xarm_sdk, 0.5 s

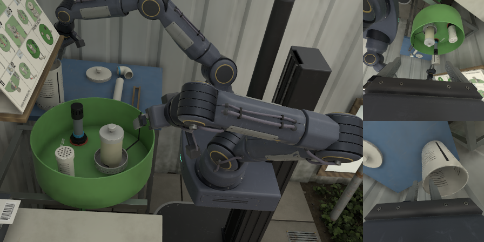R 674 -310 970, 27 -15 -95, 48 88 0, 26. L 274 272 1182, 26 -63 -73, 93 38 0, 110. Base. Camera 307 965 1749, -9 -77 -63, -99 1 13
right.set_servo_cartesian([674.2, -310.4, 969.9, 179.9, 17.9, 151.3])
right.set_gripper_position(200)
left.set_servo_cartesian([273.8, 271.7, 1181.9, -179.9, 43.1, 112.3])
left.set_gripper_position(850)
base.move(0.0, 0.0, 0.0)

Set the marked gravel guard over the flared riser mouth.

right.set_servo_cartesian([681.1, -315.5, 945.2, 179.9, 17.9, 151.3])
left.set_servo_cartesian([274.1, 271.6, 1181.8, -179.8, 43.1, 112.3])
base.move(-0.1, -0.1, 0.0)
